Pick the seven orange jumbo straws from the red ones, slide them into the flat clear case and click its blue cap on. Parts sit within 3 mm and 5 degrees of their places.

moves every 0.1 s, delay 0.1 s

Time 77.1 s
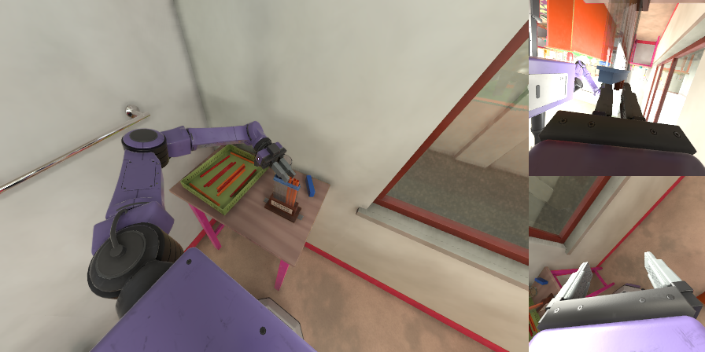C549 R634592213538581544542527414094e579607140 L522612344560529425578500563018e424573337 E535549

L493494507504502500500
L487490513509505500500
L480489517512507501500
L473492517516510501500
L469498515518511501490
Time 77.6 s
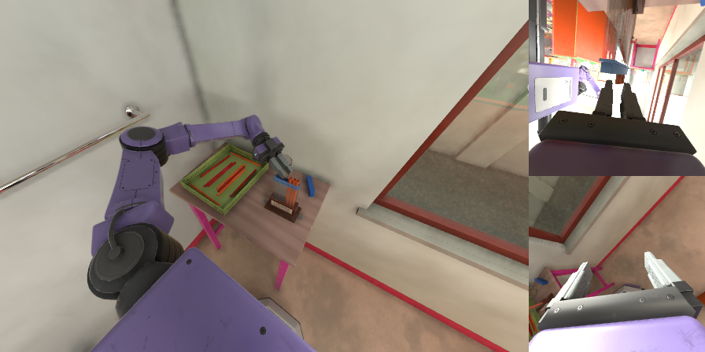C549 R634592213538581544542527414094e579607140 L517608349556537426581494558018e424570336 E535549

L466504512519512501500
L465508511520512501500
L464511510520513501500
L465512510520513501500
L466513510520513501500
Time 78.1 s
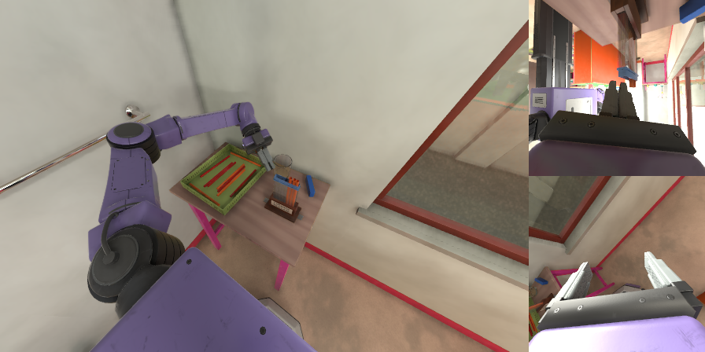C549 R634592213538581544542527414094e579607140 L503611354543558431590481539006e419567334 E535549

L467514510520512501500
L467516509520512501500
L468517510520512501500
L469518510519512501500
L470519510519512501500
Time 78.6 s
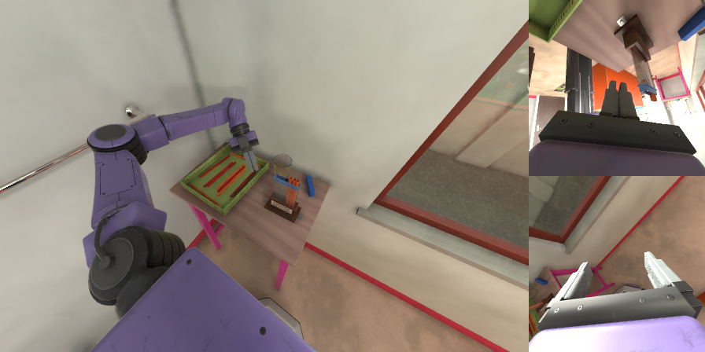C549 R634592213538581544542527414094e579607140 L489617358531577445595474516006e411567330 E535549

L470521510520512501500
L470522510520512501500
L471521511520512501500
L471521511520512501500
L471521511520512501500
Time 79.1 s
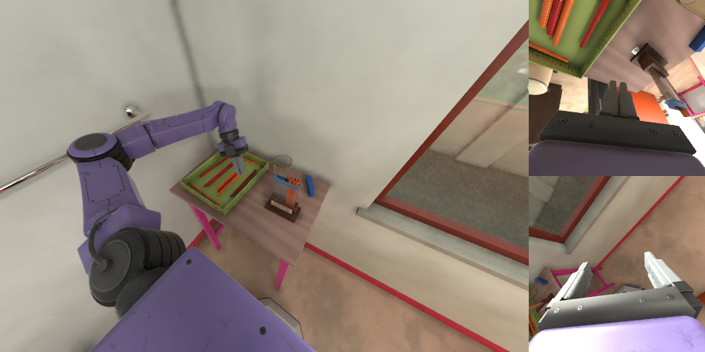C549 R634592213538581544542527414094e579607140 L476626363522591465596474491006e403570323 E535549

L471521511520512501500
L471520511520512501500
L472520511520512501500
L472520512520512501500
L472520512519512501500
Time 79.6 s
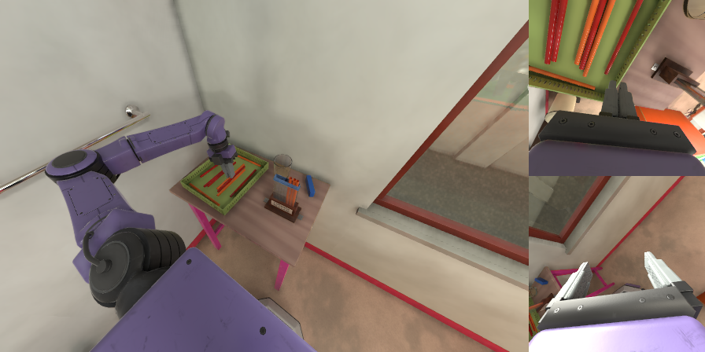C549 R634592213538581544542527414094e579607140 L464635368517598490592481467006e394576313 E535549

L472520511519512501500
L472520511519512501500e482511470
L476522510519511501500
L480523508517510501500
L488522506513507501500
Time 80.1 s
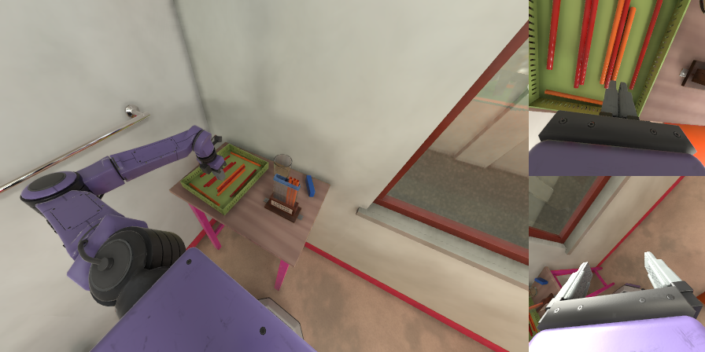C549 R634592213538581544542527414094e579607140 L452644373516598515585494448006e387580302 E535549

L493519503509505500500
L498512501
hold
hold
L500500500
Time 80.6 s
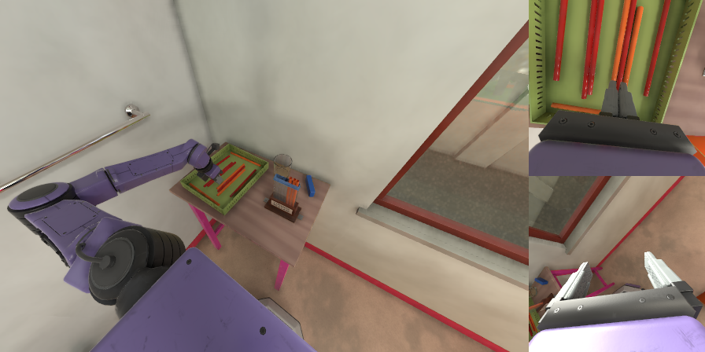C549 R634592213538581544542527414094e579607140 L450650374517596524582500442006e386581299 E535549

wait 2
L500504500
L500509500
L500516500
L501521501
L501520501
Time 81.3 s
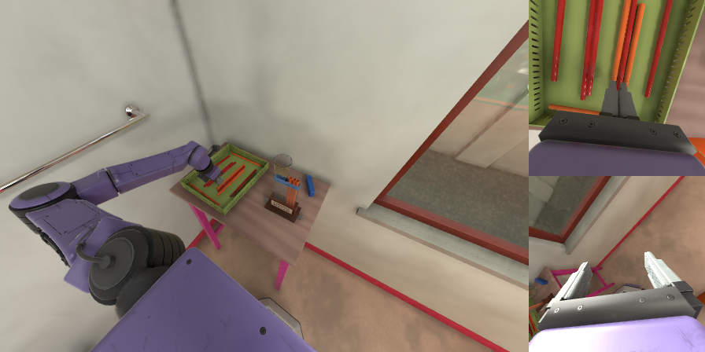C549 R634592213538581544542527414094e579607140 L450653374517596524582500443006e386581300 E535549

L501515501
L500508500
L500504499500500500526
hold
hold
